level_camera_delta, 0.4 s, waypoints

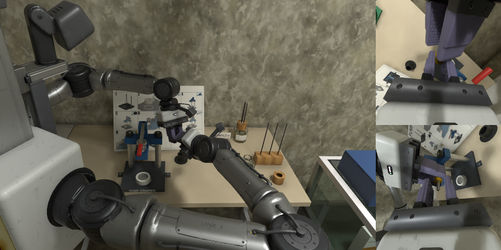R 9 508 729, -52 37 77, 59 80 1, 26. L -13 523 763, 21 93 -32, -83 0 -56, 16. Base. Camera 763, 3 52 85, 100 -6 0

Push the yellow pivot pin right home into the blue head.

R545476445500500500540 L498501503502508499484 B500500500
